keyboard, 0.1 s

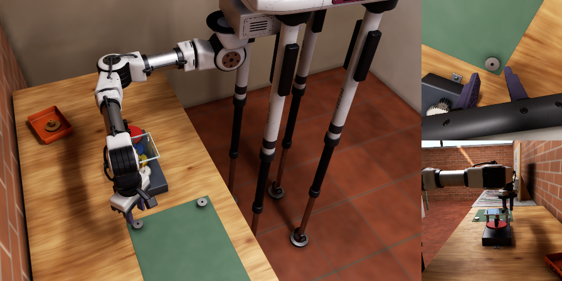R -202 930 600, 0 100 0, -48 0 -88, 41. Base. Camera 1850, 1 73 69, 100 -1 0

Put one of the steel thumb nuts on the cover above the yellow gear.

> f1
